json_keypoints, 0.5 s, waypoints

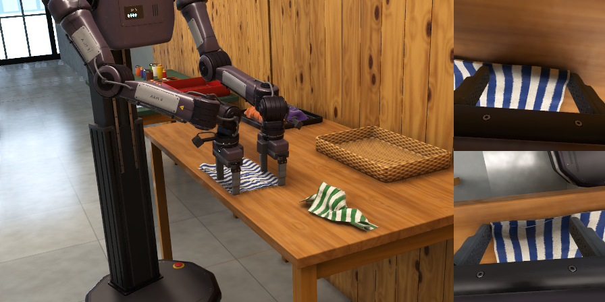R 472 8 18, -9 3 -100, -94 32 9, 100. L 525 140 18, -9 3 -100, 94 -32 -10, 100. Base. Camera 1588 -968 588, -72 63 -30, 67 74 -6
{"right": {"points": [482.4, 4.8, 137.2, 528.1, -11.0, 12.0, 414.9, 27.1, 23.4]}, "left": {"points": [536.2, 136.4, 137.4, 581.7, 121.0, 12.0, 468.1, 159.5, 24.0]}, "base": [0.0, 0.0, 0.000]}

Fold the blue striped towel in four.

{"right": {"points": [478.6, 6.4, 141.7, 523.4, -9.0, 16.2, 410.4, 28.9, 28.4]}, "left": {"points": [532.9, 138.2, 142.0, 577.6, 122.7, 16.4, 464.3, 161.2, 29.0]}, "base": [0.0, -0.1, 0.000]}
